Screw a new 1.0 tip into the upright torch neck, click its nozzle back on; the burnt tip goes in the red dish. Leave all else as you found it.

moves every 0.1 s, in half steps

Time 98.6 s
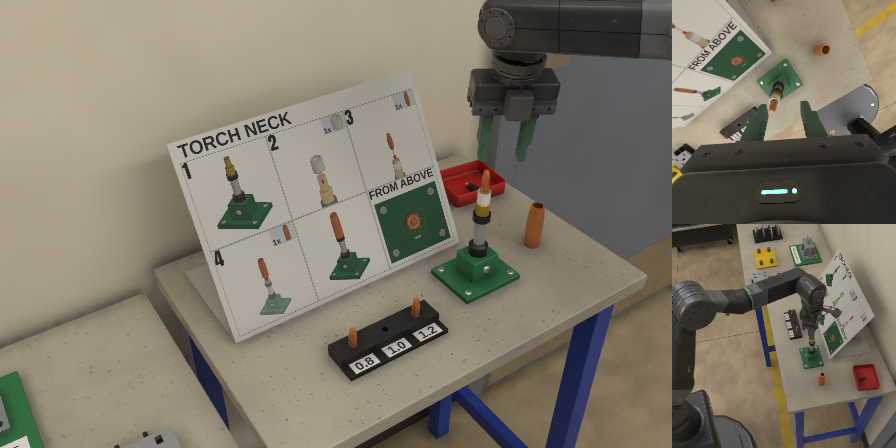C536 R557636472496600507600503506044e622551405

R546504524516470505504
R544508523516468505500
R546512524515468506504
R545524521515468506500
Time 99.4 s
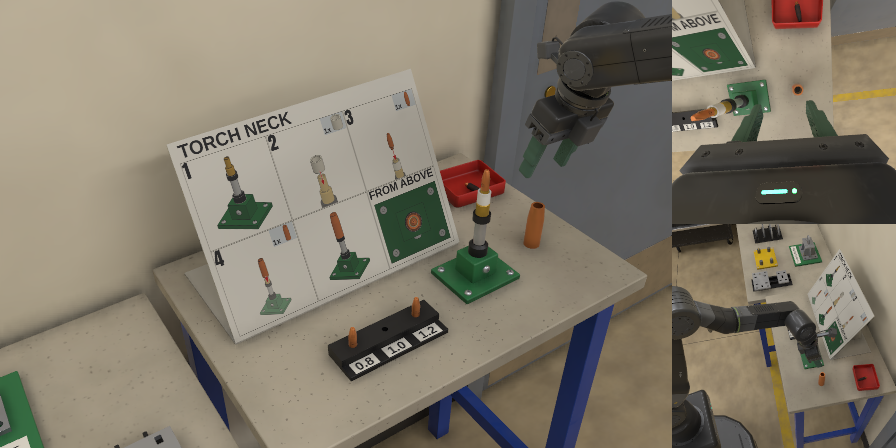C536 R575649482482596523585504552059e633546404

R533570515511472504500
R525562510510476503500
R515552506508482502500
R508536502506488501500
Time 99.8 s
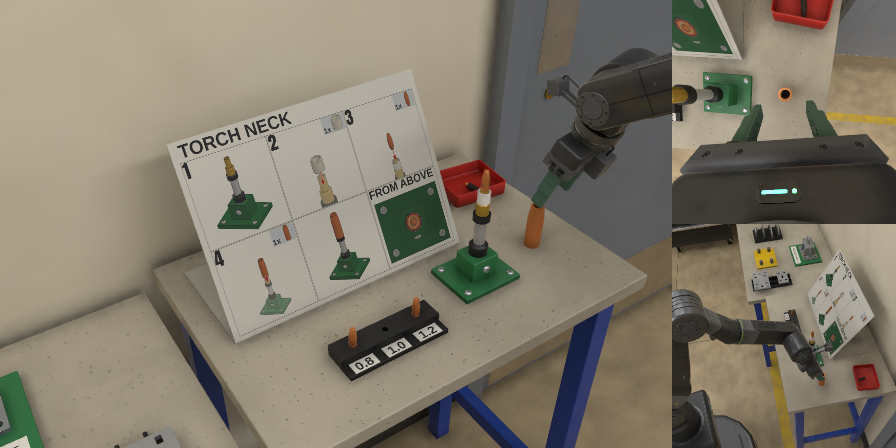C536 R581663485475593526574501567059e632548409

R504522500503492499500
R501510498
hold
hold
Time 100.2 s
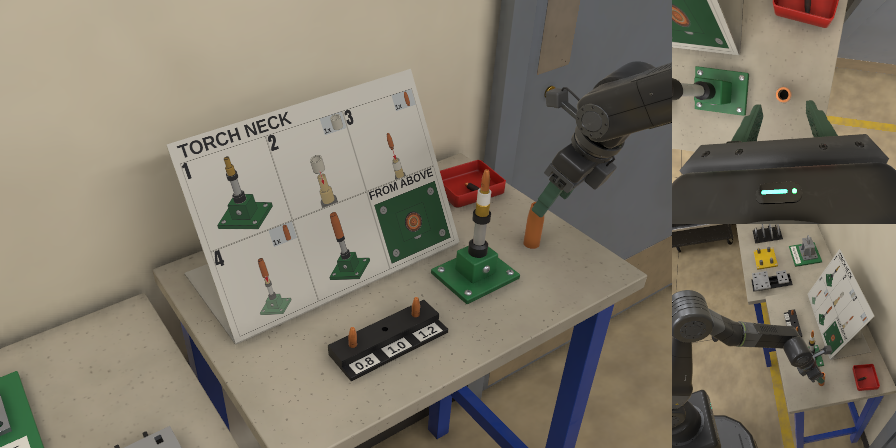C536 R581666485475593526572500570059e631549410

hold
R500504500
R496512502502500501496
R494524506
R491536508500500500491
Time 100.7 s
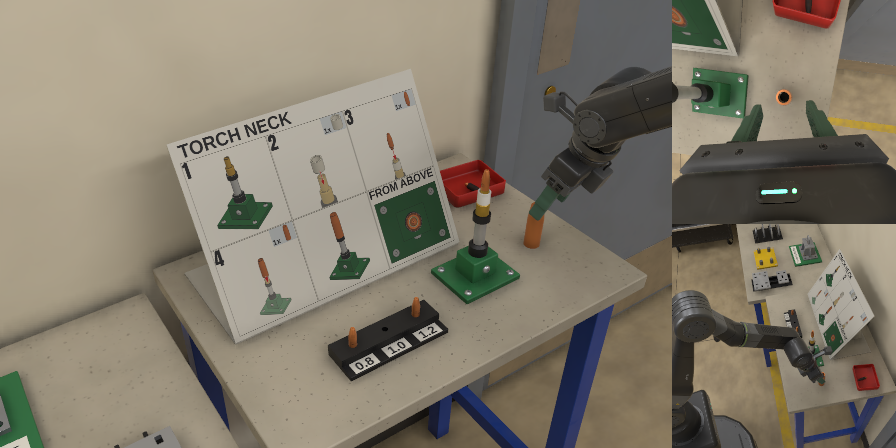C536 R580669486474593527572500570059e629550412

R488546514
R487552515500500500488
R489550512
R490542510
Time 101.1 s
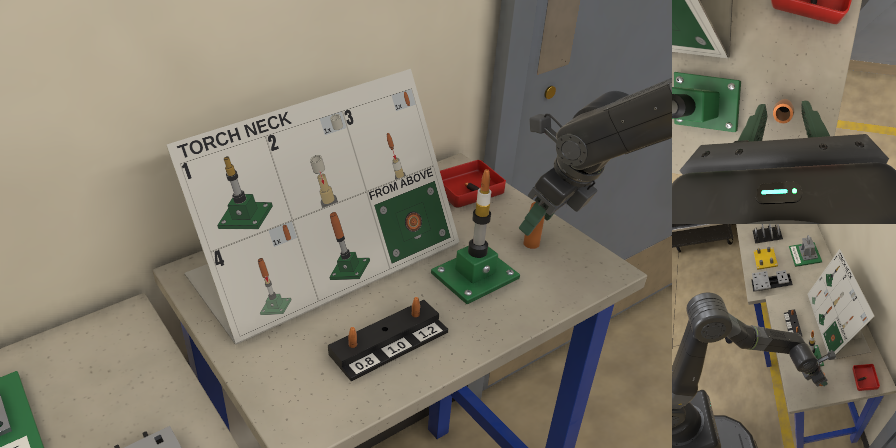C536 R577680489475593526572500570047e623556419

R492528507
R495516504
R499506502
hold
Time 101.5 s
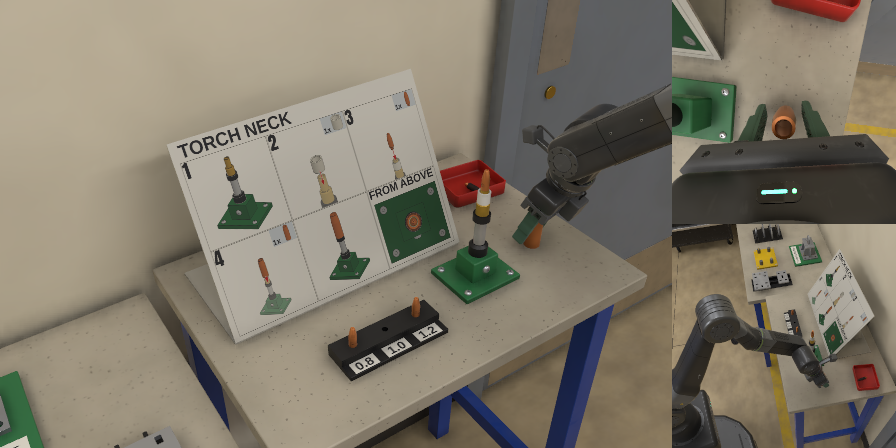C536 R576684490474593527572500570047e620559422

hold
R501498498500500500460
R501498498500500500460
R501498498500500500460
hold
R501498498499500502461
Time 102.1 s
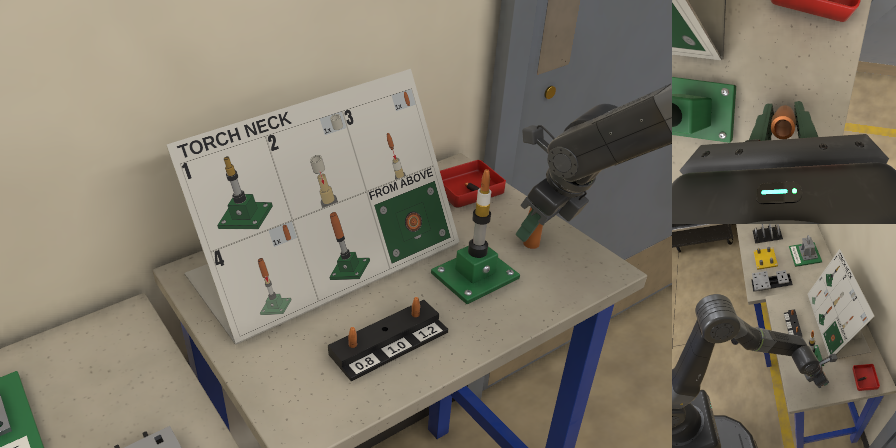C536 R576684490475593526572500570026e620559422

hold
hold
hold
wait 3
R501490498
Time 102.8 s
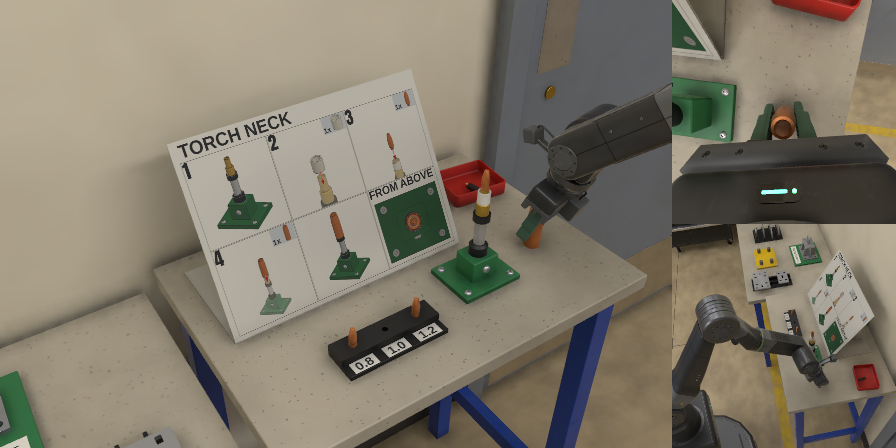C536 R576684490474593526572501570026e620559422

R501480498
R499460497
R498442496500498500500
R495422493501494498500
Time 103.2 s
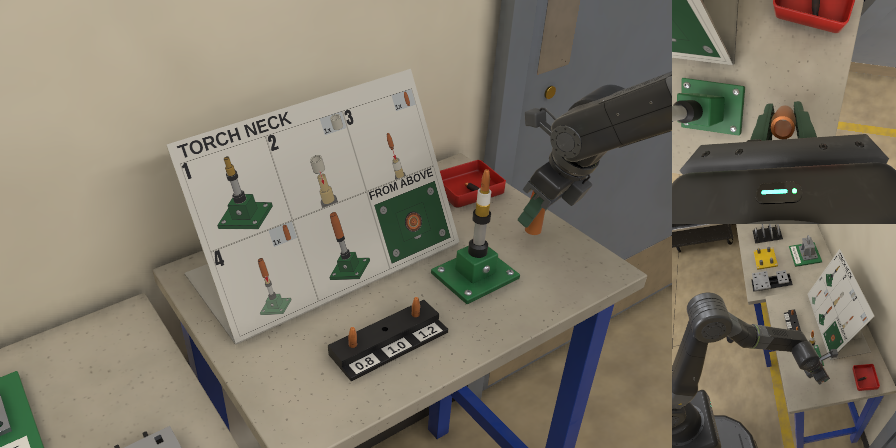C536 R575675490474593526571501570026e623556418

R492408491500494500500
R487400490500492500500
R485398489500492500500
R483398486500492500500
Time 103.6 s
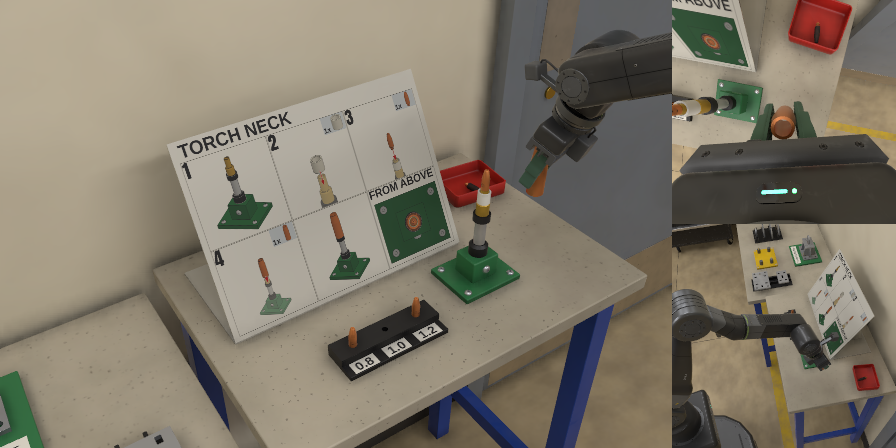C536 R572653488473593525567500574026e630549409

R480400482500492500500
R472406477500494500500
R461414471500496500500
R449432461500494500500
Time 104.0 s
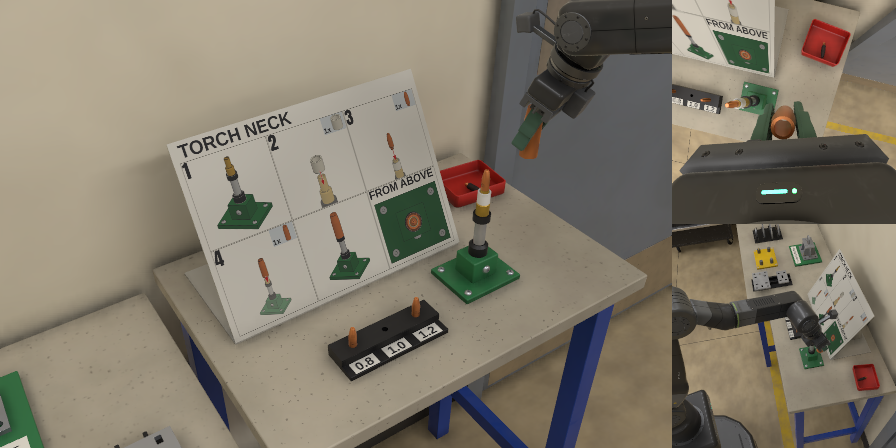C536 R565634482472593523564500577026e635545402

R439448453500492500500
R438472451499490502500
R442490453499488502500
R453504461500490500500
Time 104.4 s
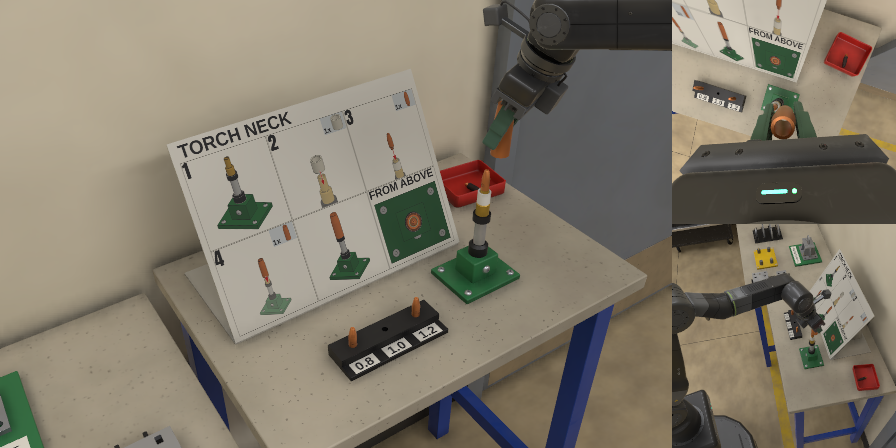C536 R552629472470593521558500582026e632545398

R467510474502492501500
R485510487
R497508494499498502500
hold
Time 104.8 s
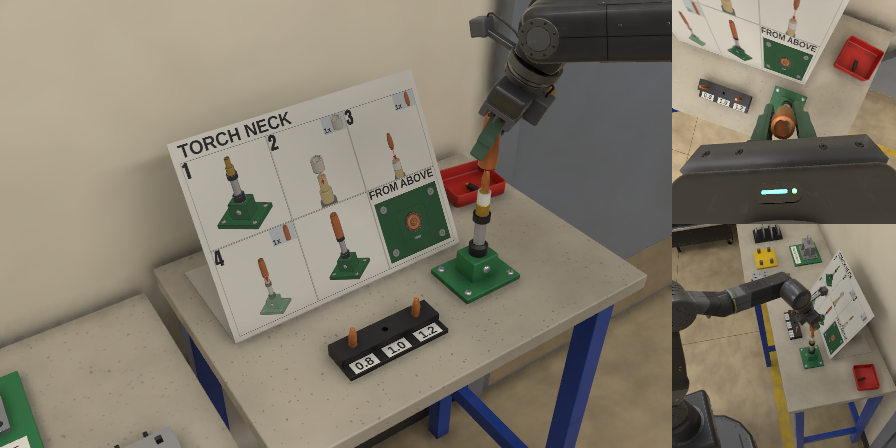C536 R548632470469593520555500583026e630545398

hold
hold
R503508499
R503518499
R503532499
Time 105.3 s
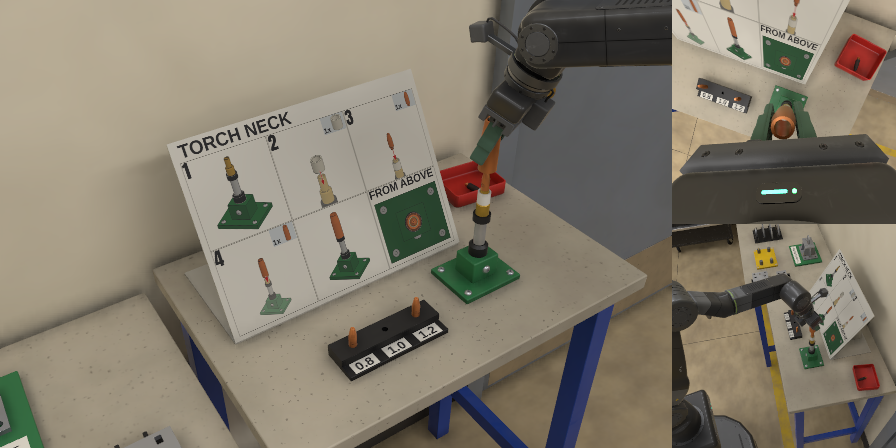C536 R548634470469593520555500583026e629546398

R503538499
R503540499
R501534498
R502530497
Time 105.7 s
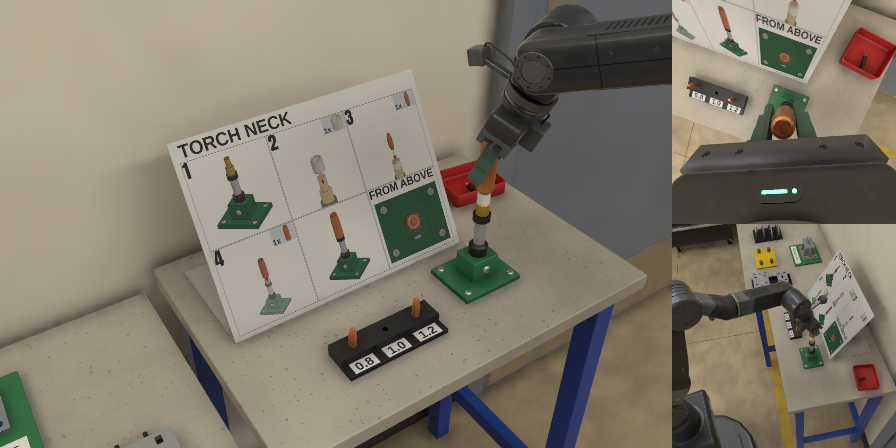C536 R548643470469593520555500583026e626547400

R504526498
R503524499
R503526499
R501524498
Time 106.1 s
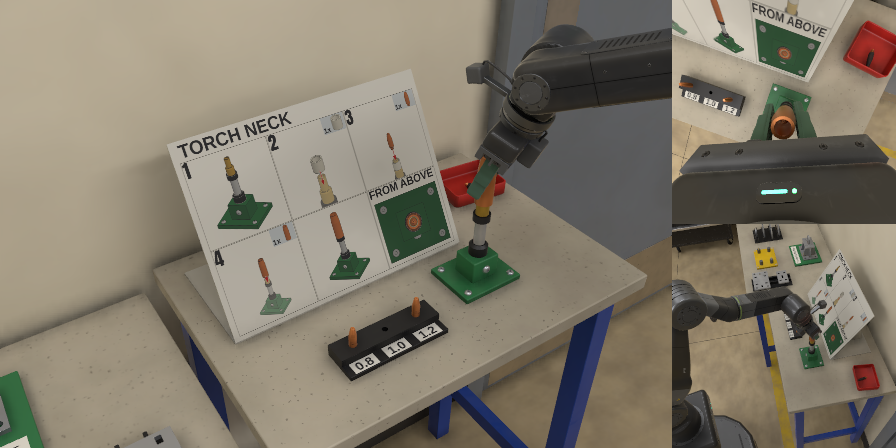C536 R548649470469593520555500583026e624548401

R501522498
R501522498
R501522498
R501518498
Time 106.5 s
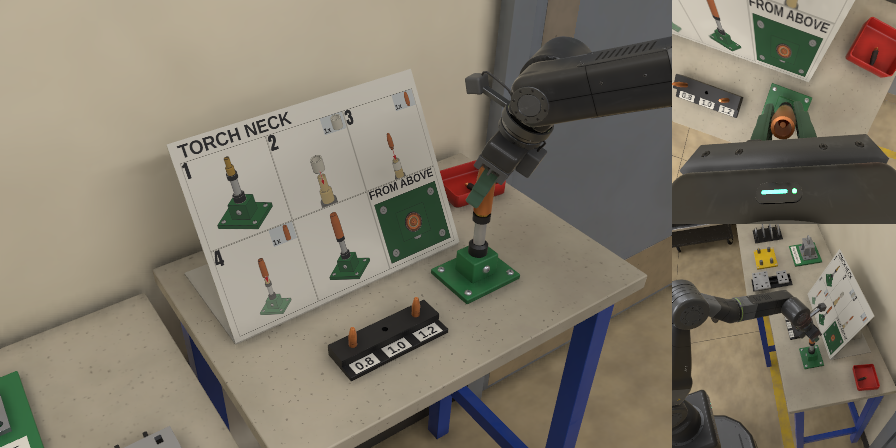C536 R548652470469593521555500583026e623549402

R501520498
R501518498
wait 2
R501508498
R501502498
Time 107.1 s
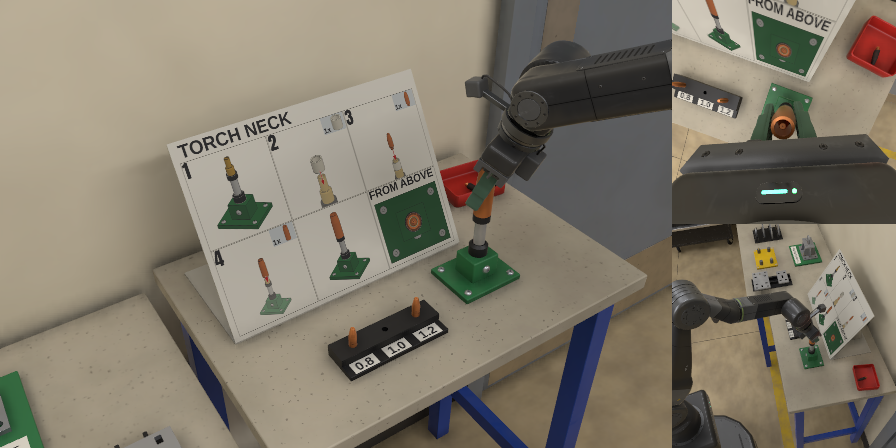C536 R548653470469593521555500583026e622550402

R501498498
R502494497
hold
R502492497
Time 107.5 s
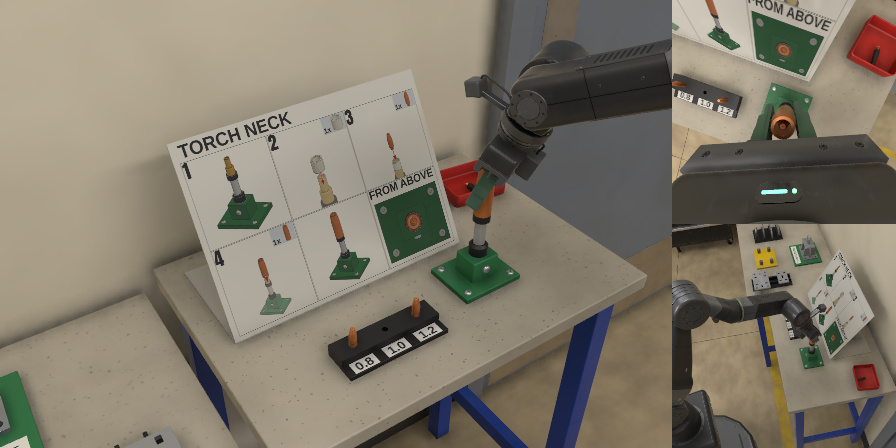C536 R548653470469593520555500583026e623550402

hold
hold
R501494498
R501498498500500500529
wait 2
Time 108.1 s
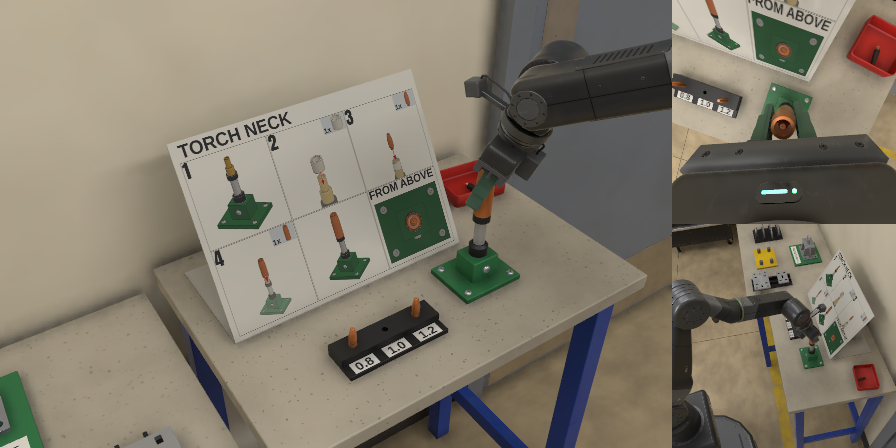C536 R548653470469593520555500583026e623550402

hold
hold
hold
R503498499
R506488497
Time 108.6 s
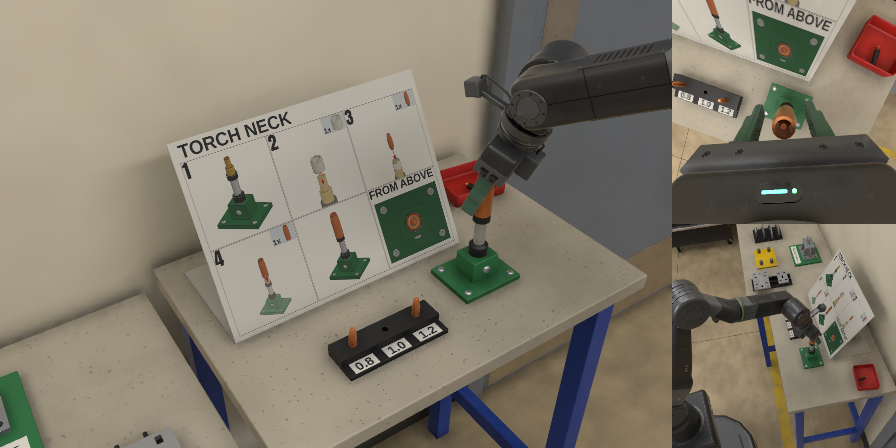C536 R548653470469593520555500583055e623550402

R510474494500500500505
R518452489
R522432485500500500510
R529414482
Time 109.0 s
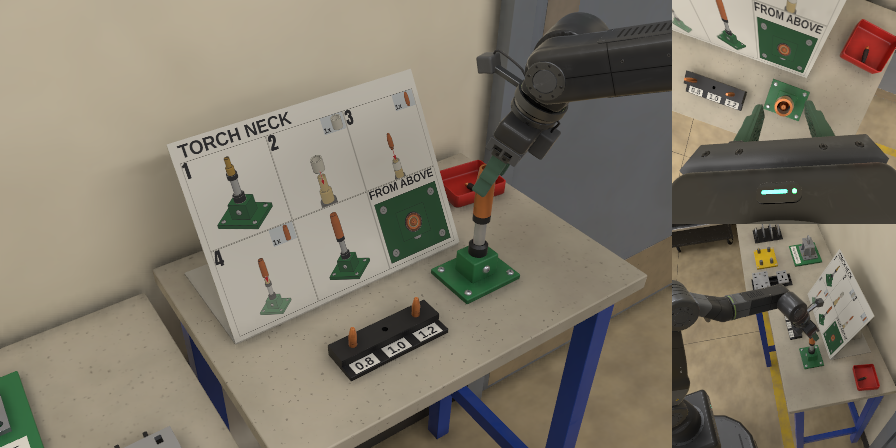C536 R552641467469593520555500583059e628546398

R530404480500500500513
R530410480
R526424483
R518444489
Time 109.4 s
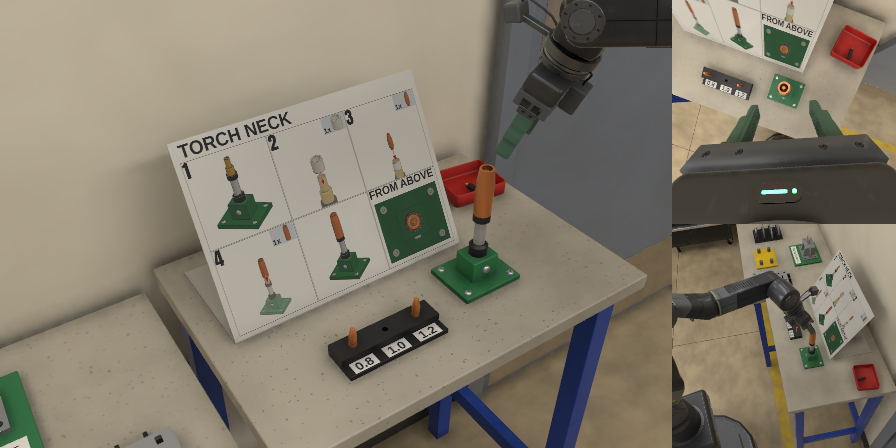C536 R558623464469593520555500583068e639541391

R511464493
R506484497
hold
hold
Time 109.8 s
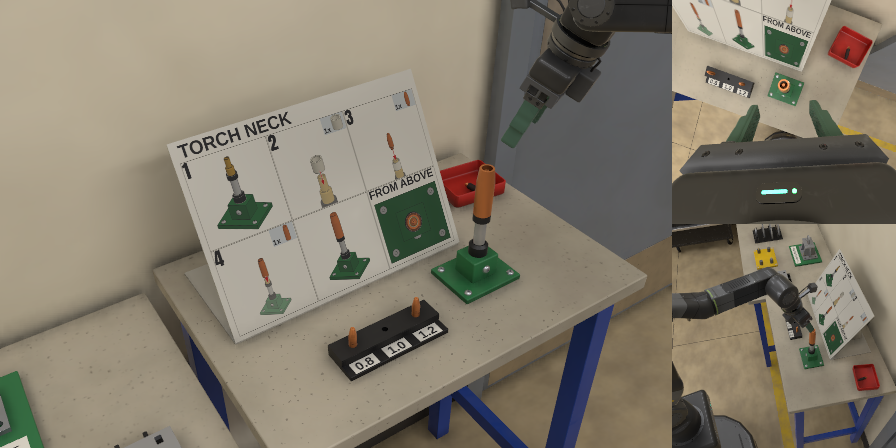C536 R559620463469593520555500583068e642540390

hold
hold
hold
hold
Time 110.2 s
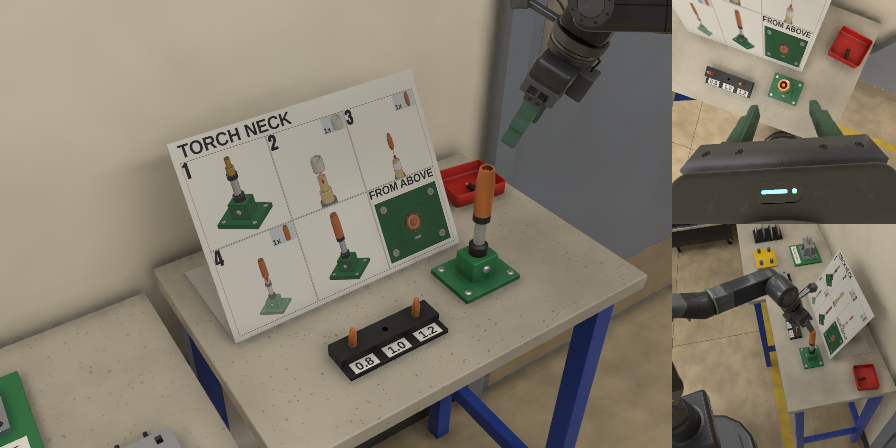C536 R559620463469593520555500583068e641540390

hold
hold
hold
hold
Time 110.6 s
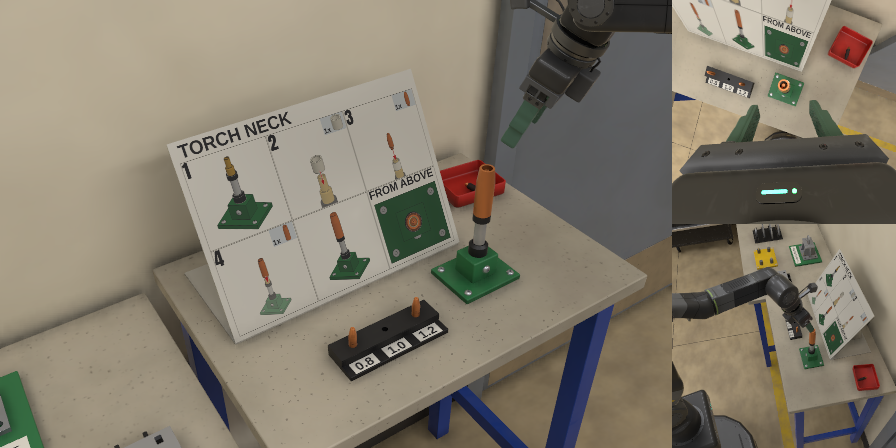C536 R559620463469593520555500583068e641540390

done
